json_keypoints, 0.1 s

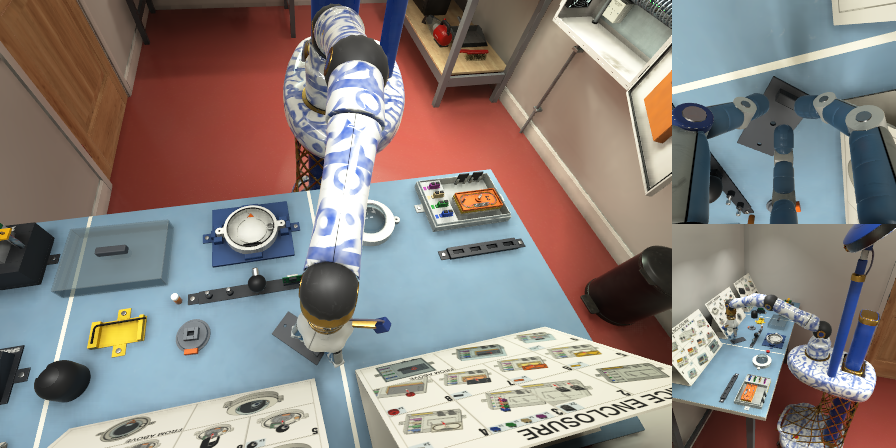R 686 2 904, -1 0 -100, 85 -53 -1, 24, tips 0 -23 145, 16 9 145, -16 9 145. Base. Camera 846 -11 1542, -55 4 -84, -1 100 6
{"arm": {"points": [687.6, 1.3, 1023.8, 667.7, 13.1, 904.0, 704.6, -10.0, 903.5], "thumb": [0.0, -22.6, 145.3], "index": [16.1, 9.4, 145.0], "middle": [-15.8, 8.8, 144.9]}, "base": [0.0, 0.0, 0.000]}

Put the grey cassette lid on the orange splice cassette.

{"arm": {"points": [688.9, 0.1, 1019.5, 671.0, 11.2, 899.5, 706.2, -10.8, 899.4], "thumb": [0.0, -21.7, 145.3], "index": [14.1, 7.7, 144.2], "middle": [-13.8, 8.2, 144.2]}, "base": [0.0, 0.1, 0.000]}
